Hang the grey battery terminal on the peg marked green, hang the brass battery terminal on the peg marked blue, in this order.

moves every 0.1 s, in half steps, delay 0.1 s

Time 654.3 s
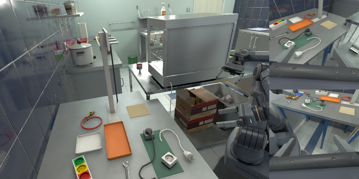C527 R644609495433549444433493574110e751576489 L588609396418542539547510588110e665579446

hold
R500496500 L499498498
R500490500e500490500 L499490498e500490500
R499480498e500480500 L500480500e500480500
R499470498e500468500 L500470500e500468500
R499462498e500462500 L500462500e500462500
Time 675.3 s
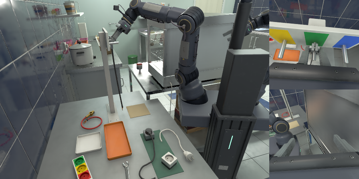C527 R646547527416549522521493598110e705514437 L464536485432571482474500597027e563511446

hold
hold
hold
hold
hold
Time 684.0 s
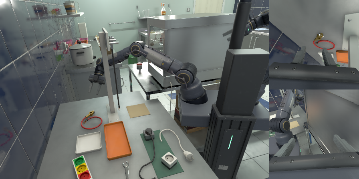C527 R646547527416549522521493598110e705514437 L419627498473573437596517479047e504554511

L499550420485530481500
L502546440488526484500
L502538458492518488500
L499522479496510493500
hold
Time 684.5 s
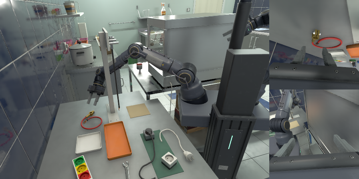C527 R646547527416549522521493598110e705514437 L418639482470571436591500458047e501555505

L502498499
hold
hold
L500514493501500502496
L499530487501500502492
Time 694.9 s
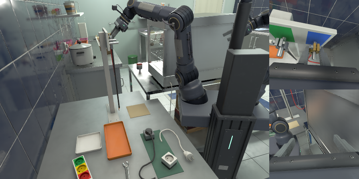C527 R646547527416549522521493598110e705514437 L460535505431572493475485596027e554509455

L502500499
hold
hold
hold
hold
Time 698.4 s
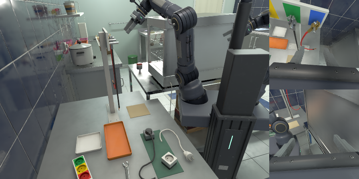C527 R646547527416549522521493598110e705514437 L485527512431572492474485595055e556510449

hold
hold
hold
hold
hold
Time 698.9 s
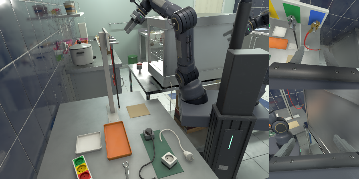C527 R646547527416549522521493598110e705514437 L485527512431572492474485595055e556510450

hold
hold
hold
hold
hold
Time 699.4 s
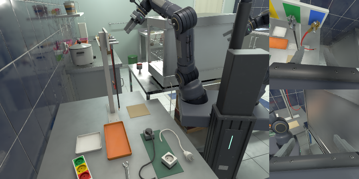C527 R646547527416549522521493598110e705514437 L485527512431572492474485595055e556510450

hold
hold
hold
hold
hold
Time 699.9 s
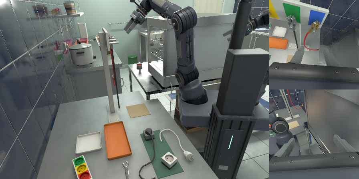C527 R646547527416549522521493598110e705514437 L485527512431572492474485595055e556510450

hold
hold
hold
hold
hold
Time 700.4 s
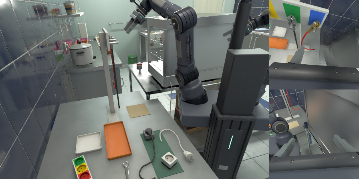C527 R646547527416549522521493598110e705514437 L485527512431572492474485595055e556510450

hold
hold
hold
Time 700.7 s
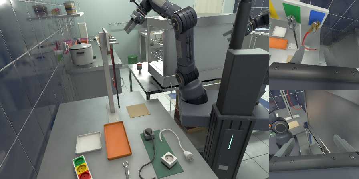C527 R646547527416549522521493598110e705514437 L485527512431572492474485595055e556510450

hold
hold
hold
hold
hold
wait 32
done
